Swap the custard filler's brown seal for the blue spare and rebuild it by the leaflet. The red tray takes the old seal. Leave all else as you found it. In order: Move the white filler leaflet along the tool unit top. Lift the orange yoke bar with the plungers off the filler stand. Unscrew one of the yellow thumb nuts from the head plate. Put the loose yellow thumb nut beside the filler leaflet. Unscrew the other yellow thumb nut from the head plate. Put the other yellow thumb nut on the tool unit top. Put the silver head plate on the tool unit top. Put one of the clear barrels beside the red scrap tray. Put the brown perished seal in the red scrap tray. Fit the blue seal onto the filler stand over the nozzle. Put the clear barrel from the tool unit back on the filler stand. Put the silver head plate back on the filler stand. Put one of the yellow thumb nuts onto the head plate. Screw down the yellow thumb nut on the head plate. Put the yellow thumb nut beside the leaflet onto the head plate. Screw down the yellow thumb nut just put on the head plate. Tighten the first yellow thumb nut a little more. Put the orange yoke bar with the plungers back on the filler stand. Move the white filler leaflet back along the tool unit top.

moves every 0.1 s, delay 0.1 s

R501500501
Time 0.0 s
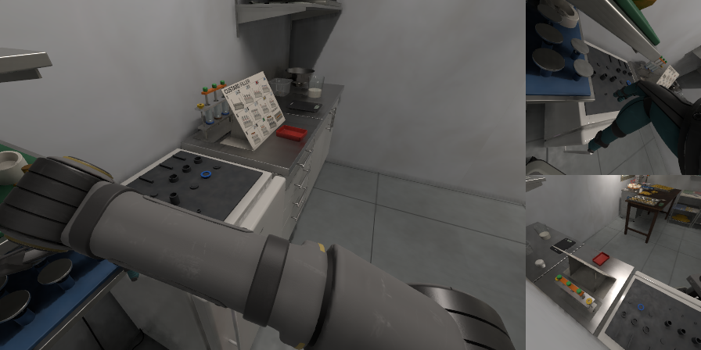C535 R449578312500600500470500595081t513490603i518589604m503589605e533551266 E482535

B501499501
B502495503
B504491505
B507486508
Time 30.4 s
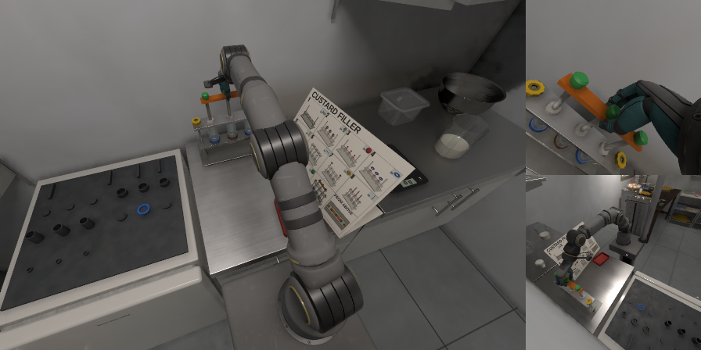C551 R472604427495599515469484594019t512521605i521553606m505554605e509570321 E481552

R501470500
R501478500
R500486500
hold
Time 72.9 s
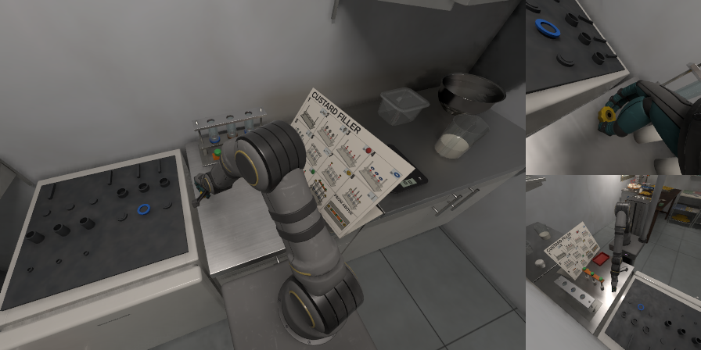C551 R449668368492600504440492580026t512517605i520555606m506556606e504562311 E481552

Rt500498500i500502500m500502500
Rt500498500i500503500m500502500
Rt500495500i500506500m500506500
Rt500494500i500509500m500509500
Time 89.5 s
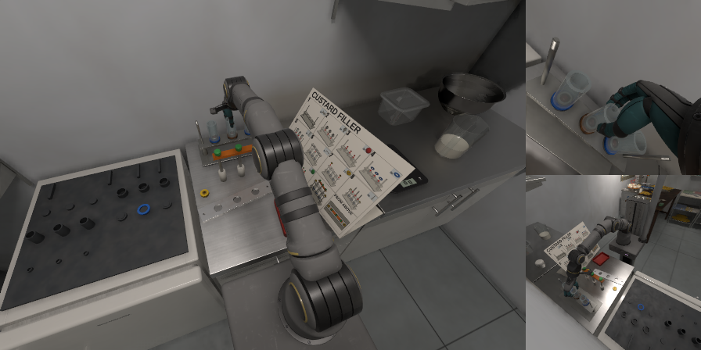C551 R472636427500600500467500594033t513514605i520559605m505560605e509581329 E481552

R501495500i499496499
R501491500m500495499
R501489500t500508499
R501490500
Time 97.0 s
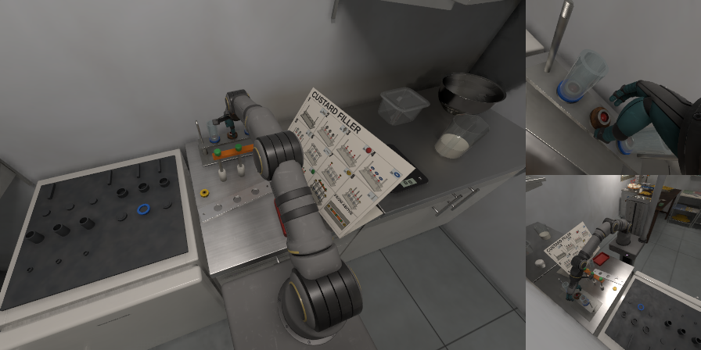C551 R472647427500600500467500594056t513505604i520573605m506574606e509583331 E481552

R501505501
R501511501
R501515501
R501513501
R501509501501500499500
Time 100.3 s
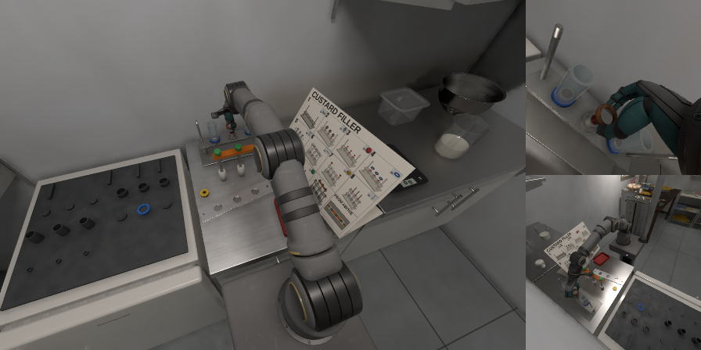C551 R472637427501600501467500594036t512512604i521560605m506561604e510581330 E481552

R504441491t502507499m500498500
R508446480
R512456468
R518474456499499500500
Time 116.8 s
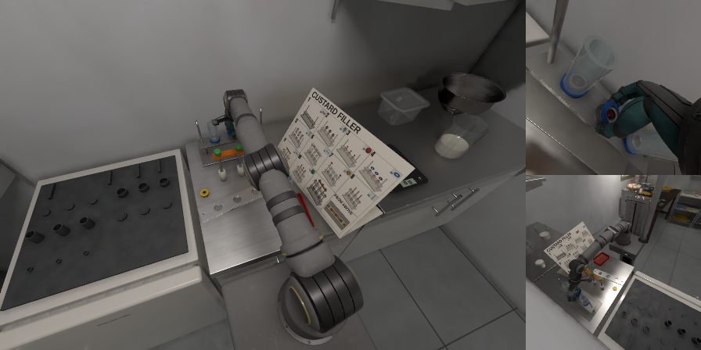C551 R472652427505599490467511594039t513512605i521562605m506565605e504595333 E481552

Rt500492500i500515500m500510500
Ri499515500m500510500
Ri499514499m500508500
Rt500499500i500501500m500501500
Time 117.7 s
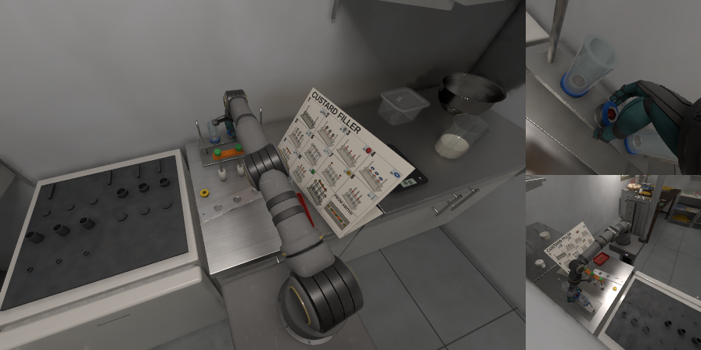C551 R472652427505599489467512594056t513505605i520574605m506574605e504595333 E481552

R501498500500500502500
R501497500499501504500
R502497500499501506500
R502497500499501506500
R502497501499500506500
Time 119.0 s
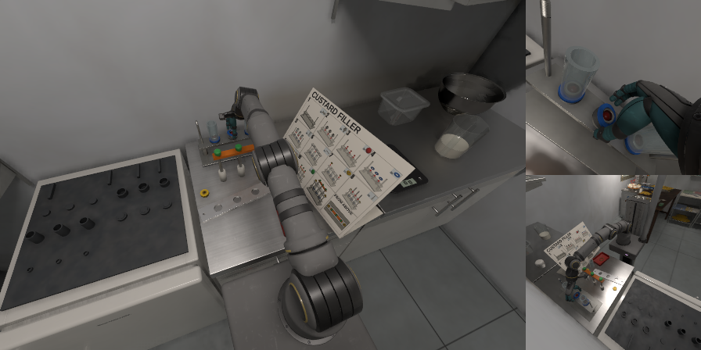C551 R472649427487598486467509594056t513505605i520574605m506574605e509592334 E481552

Rt500501500i500497500m500497500
Rt500503500i500495500m500495500
Ri500495500m500495500
Rt500503500i500495500m500495500
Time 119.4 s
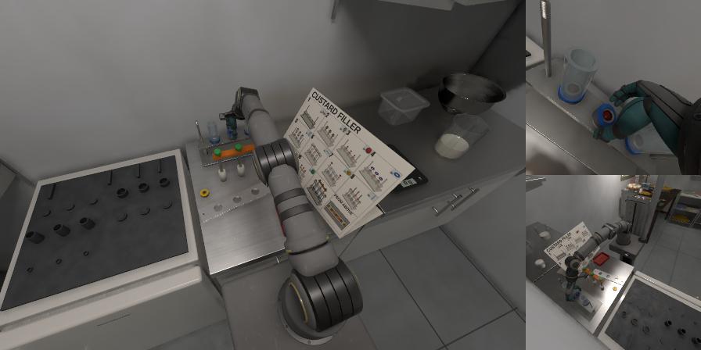C551 R472649427486598486467509594053t513506605i520571605m506572605e509591334 E481552

Rt500503500i500495500m500495500
Rt500503500i500495500m500495500
Rt500503500i500495500m500495500
Rt500504500i500495500m500495500
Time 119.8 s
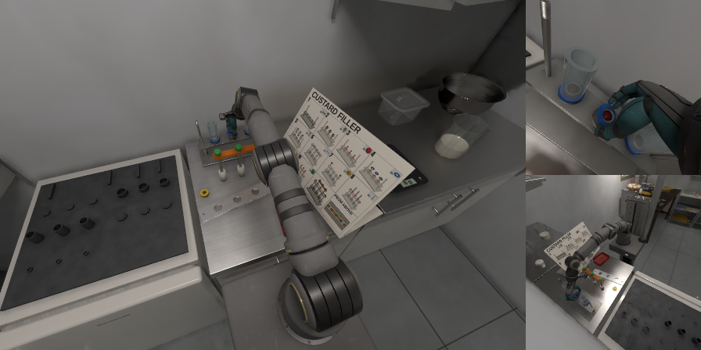C551 R472649427486598486467509594043t513510605i520565605m506565605e509591334 E481552

Rt500504500i500495500m500495500
Rt500504500i500501500m499500500
Rt500505500i500501500m500501500
Rt500503499i500498499m500498499
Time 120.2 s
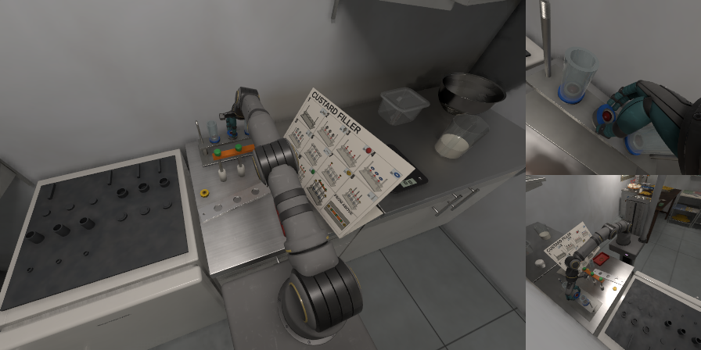C551 R472649427486598486467509594037t513513605i520562605m505563605e509591334 E481552

Rt500506499i500495500m500494499
hold
Rt500506499
Rt500507499i499496499
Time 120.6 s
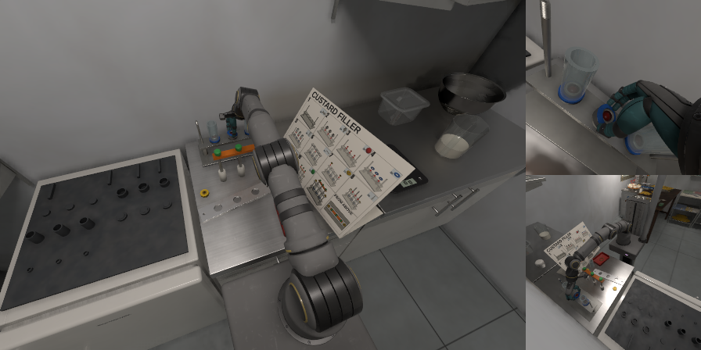C551 R472649427486598486467509594035t513514605i520561606m505561605e509591334 E481552

hold
R500499499502500499500
R500498499504500498500
R500497499505500497500
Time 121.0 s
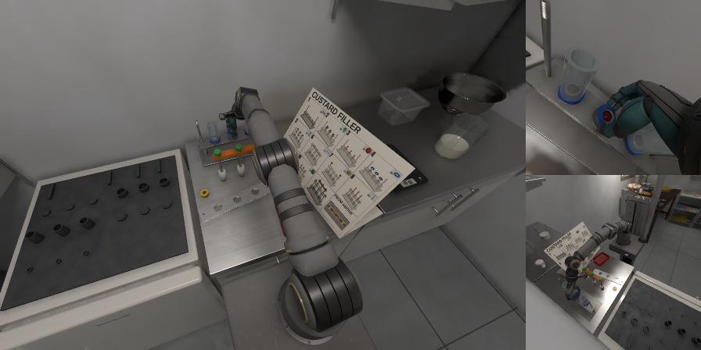C551 R472649427486598487467508594034t513514604i520561605m505561605e509591334 E481552

R501496499505500496500i500495499m500496499
R500496499505500496500
R500497499506500495500
R500498499506500494500t501504500i500500501
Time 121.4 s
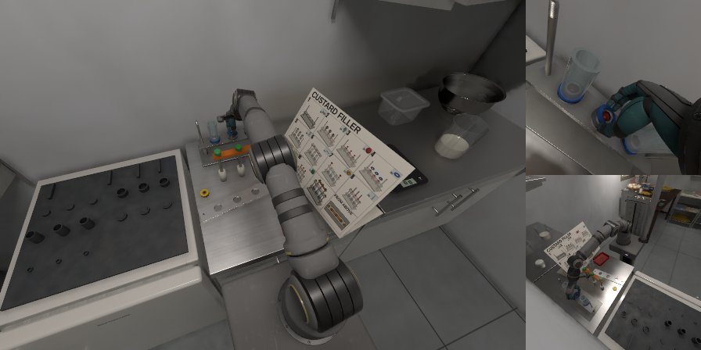C551 R472648427492599494467503594032t513515604i520558605m505561605e506585331 E481552

R499498499506500494500
R499498499505500494500
R499498499505500494500
R500498499505500493500
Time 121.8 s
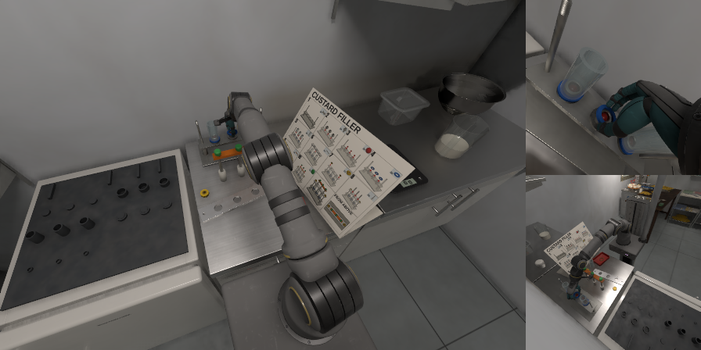C551 R472647427499600501467499594032t514515605i520558606m505561605e503583328 E481552

R500497499506500493500
R499498499505500494500
R500498500505500495500t499504499i500499499m500497499
hold
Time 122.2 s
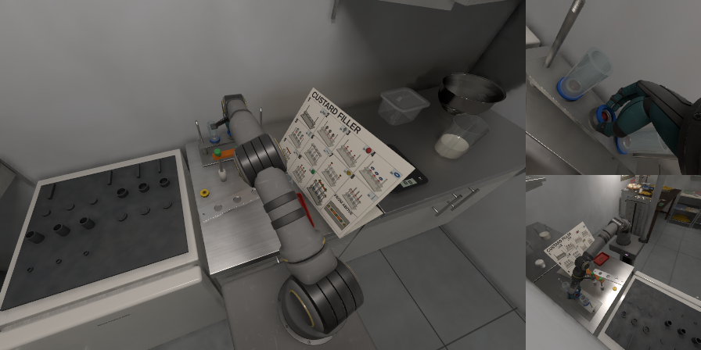C551 R472647426507599508467495594032t514515605i520558606m505561605e500581326 E481552

hold
hold
hold
Rt501504500
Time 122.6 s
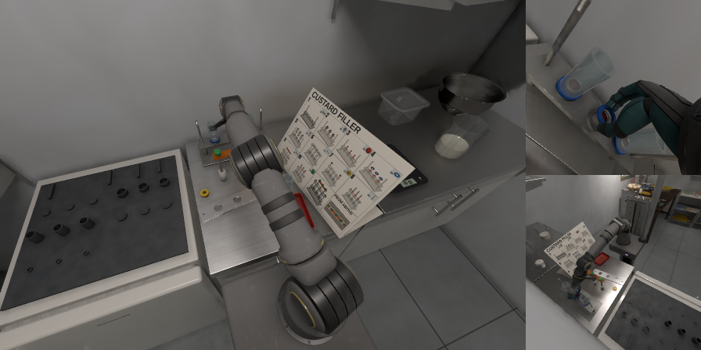C551 R472647427509599510467494594032t513515604i520558605m505561605e499581325 E481552

R500500499
hold
hold
R501500500
hold
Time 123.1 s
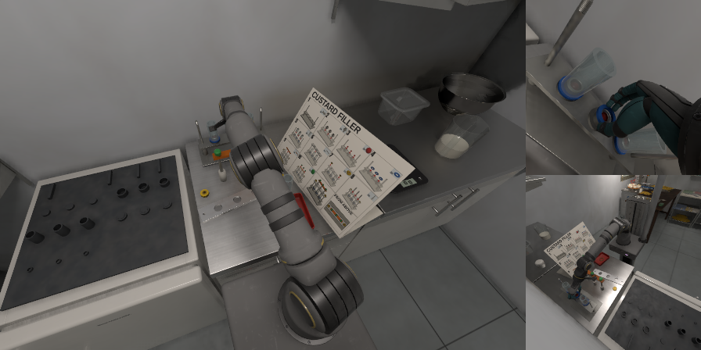C551 R472647426509599509467494594032t514515605i520558605m505561605e499581325 E481552

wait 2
R501499500501500501500
R501499499502500503500
R501499499503500504500
R501499499503500504500
R501499499502500504500
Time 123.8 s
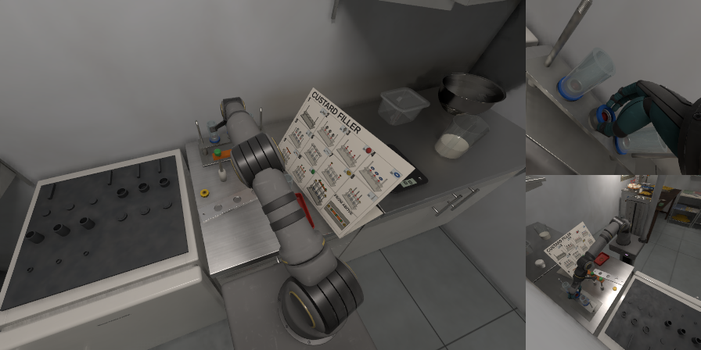C551 R472647426506599512467491594032t514515605i520558605m505561605e500579324 E481552

R501499499502500505500
R502500499503500505500
R502499499503499504500
R501499500
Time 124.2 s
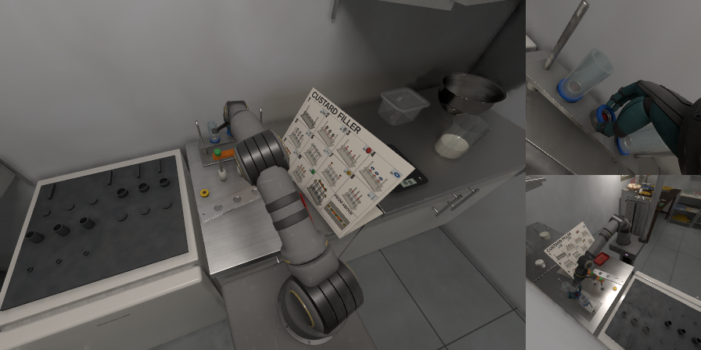C551 R472647426500599515468485593032t514515605i520558605m505561605e502576324 E481552

hold
R500503500500500501500
R500505500
R501508500
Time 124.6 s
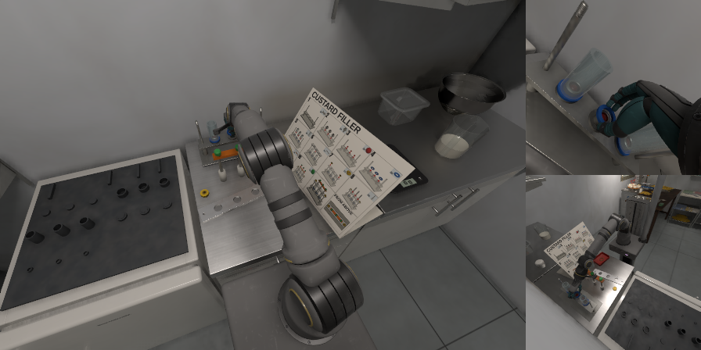C551 R472647426499599517467484593032t514515605i520558605m505561605e503576324 E481552

R501508500
hold
hold
R501500500
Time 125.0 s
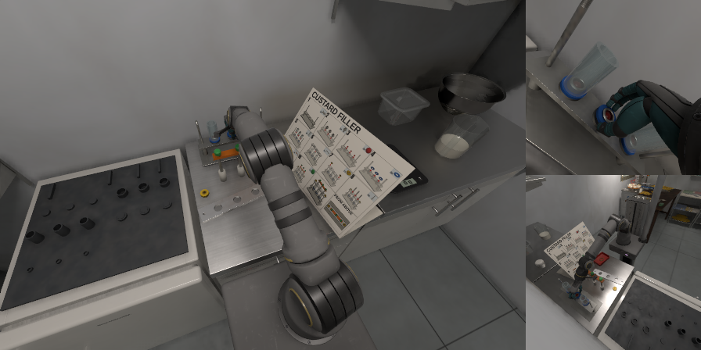C551 R472650426498599516467484593032t514515605i520558605m505561605e503577325 E481552

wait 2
R500502500
R500503500
R500503500t500501500i500499500m500499500
Rt500499500i500501500m500501500
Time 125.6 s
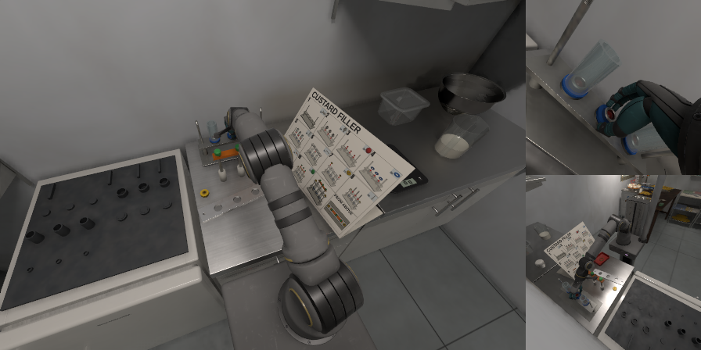C551 R472651426498599516467484593032t514515605i520558605m505561606e503578325 E481552

R501500500t500498500i500502500m500502500
Rt500498500i500503500m500503500
Rt500497500i500503500m500503500
Rt500494500i500508500m500507500
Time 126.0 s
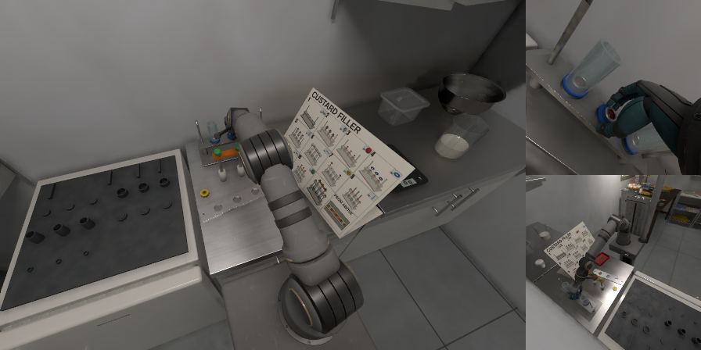C551 R472651426498599516467484593037t513513605i520561605m505563606e503578325 E481552

Rt500490500i500512500m500510500
Rt500493500
Ri500507500
Rt499499500
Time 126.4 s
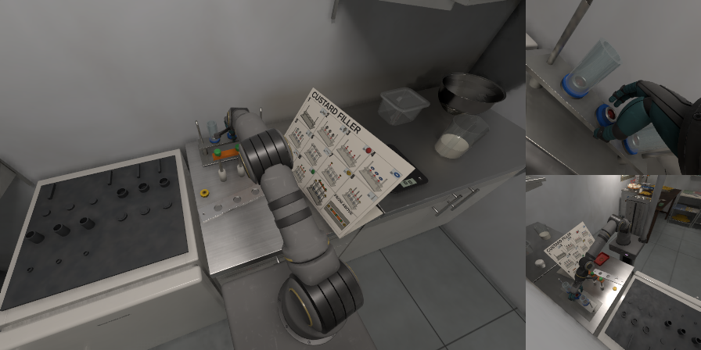C551 R472651426498599516467484593055t513505605i520572605m505573606e503578325 E481552

hold
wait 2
R501489500
R501477500500499500500
R501462500500497500500e501488492
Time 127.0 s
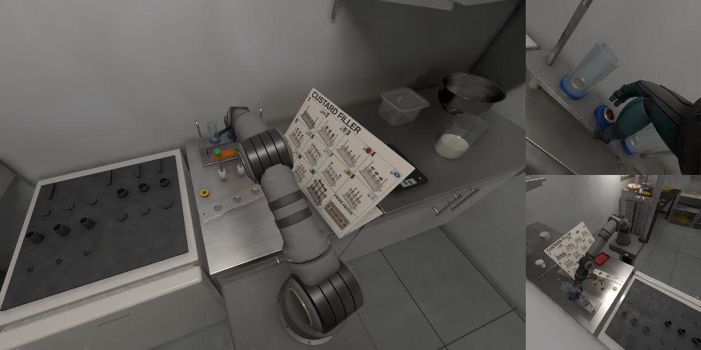C551 R472647426498599517467484593056t513504605i520573605m505573606e504576324 E481552

R502453499500496500500e504485491
R506447495499496500500
R513447488499496500500t500502500i500498500m500498500
R524459476498499500500t500503500
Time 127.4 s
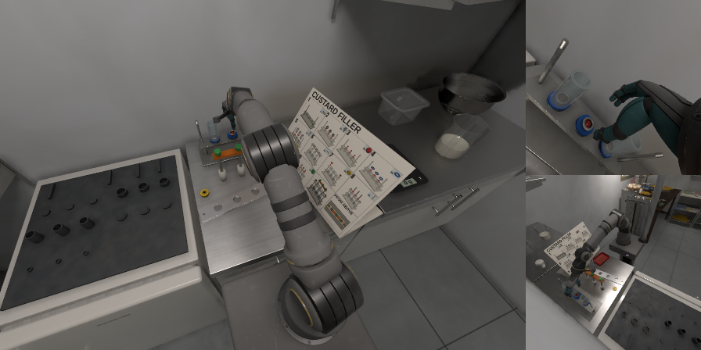C551 R474629424498599516462484591056t513505605i520573605m505573606e506569320 E481552

R534473466497501499500t500507500i500496500m500496499
R540486460496504499500t500501500i500499500m500499500
R543494457495505499500
R544499456495506500500m500501500
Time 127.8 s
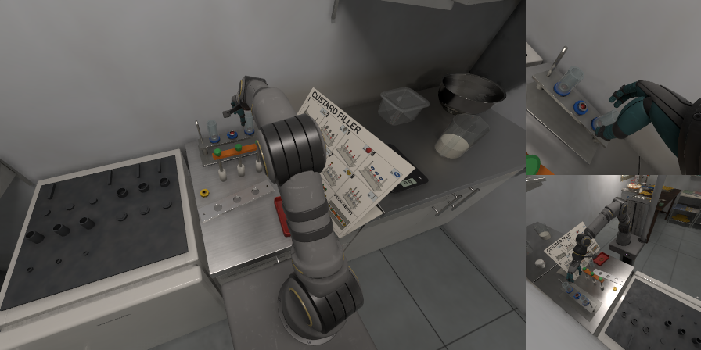C551 R485622412498599513464487593049t513508605i520571605m505571605e512559311 E481552

R544500456495507499500m500501500
R544501456495508499500
R543501456495509499500
R543501457495510500500
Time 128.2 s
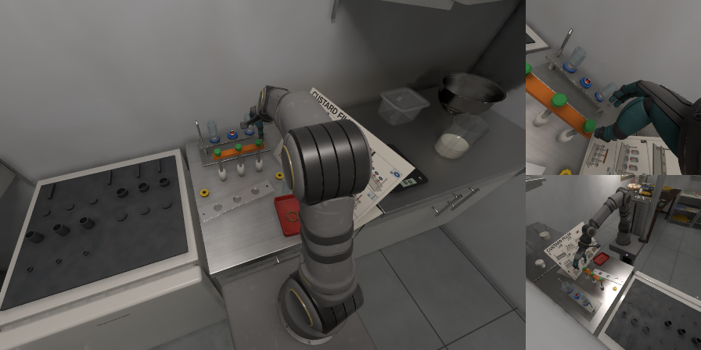C551 R502622394500600508474493596052t512507605i520571605m505572605e521549294 E481552

R544502457495511500500
R543506458495512500500
R541513459495512500500
R533527467496512500500
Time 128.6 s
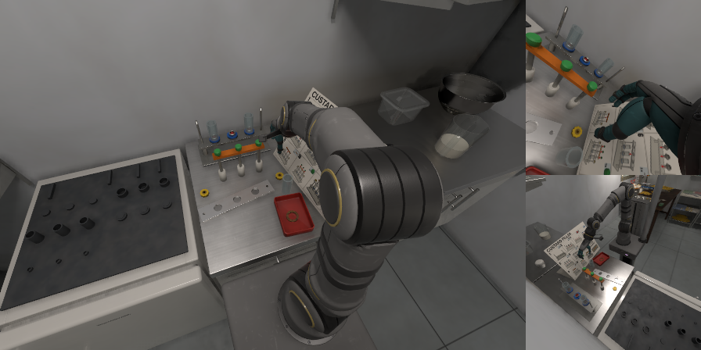C551 R515623380500600503486497599052t512507605i520571605m505572605e528546283 E481552

R525540476497511500500
R514549487498509500500
R506550495499506499500
R502543499499504499500
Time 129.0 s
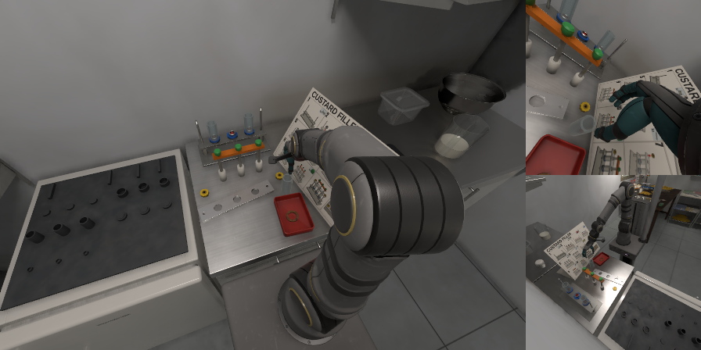C551 R523637371500600500499500600052t512507605i520571605m505572605e530546280 E481552

R501532500499503500500
R501518500500502500500
R501508500
hold
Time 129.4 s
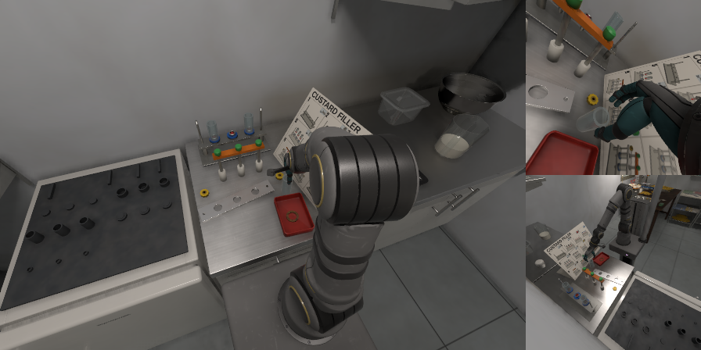C551 R524648371500600500502500600052t512507605i520571605m505572605e526547289 E481552

R500500501
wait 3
R500499501
R499499502
hold
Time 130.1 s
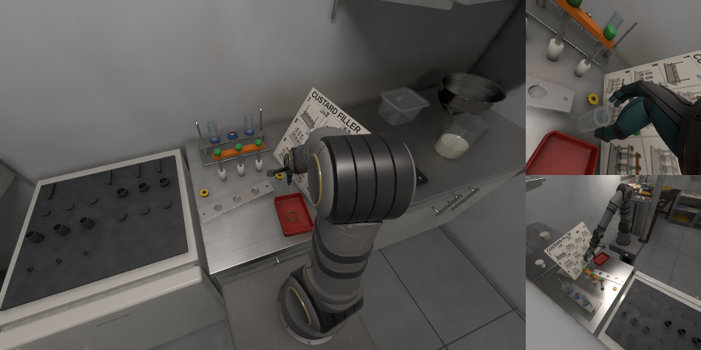C551 R523648371500600500502500600052t512507605i520571605m505572605e525547289 E481552

hold
hold
R500508500
R500516501
R500521501
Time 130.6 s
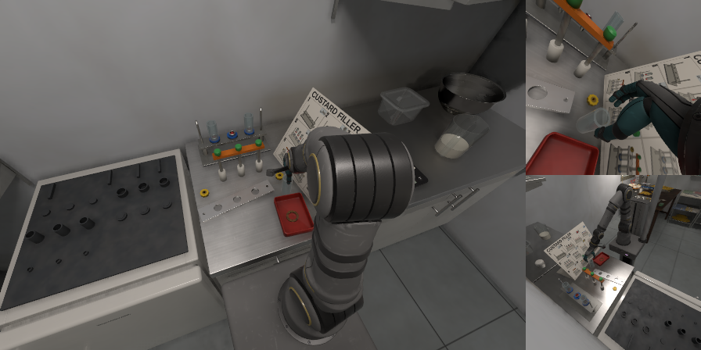C551 R523650372500600500502500600052t512507605i520571605m505572605e525547291 E481552

R500519502
R500513501
hold
hold
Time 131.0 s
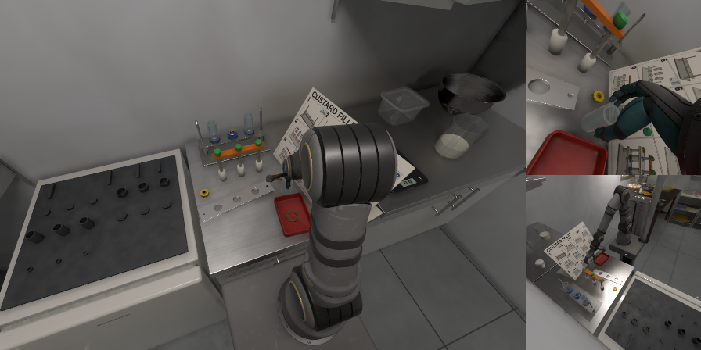C551 R523656372500600500502500600052t512507605i520571605m505572605e525549296 E481552

Rt500502500i500497500m500497500
Rt500504500i500494500m500495500
Rm500495500
Rt500504500i500495500m500495500
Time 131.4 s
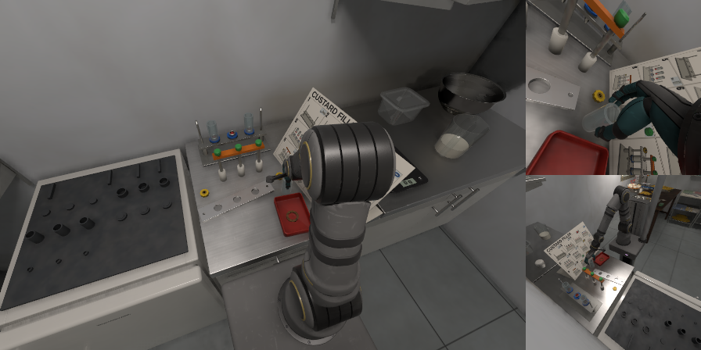C551 R523656372500600500502500600045t513510605i520566605m505568605e525549296 E481552

Rt500504500i500495500m500495500
Rt500504500i500495500m500495500
Rt500504500i500495500m500495500
Rt500504500i500496500m500495500
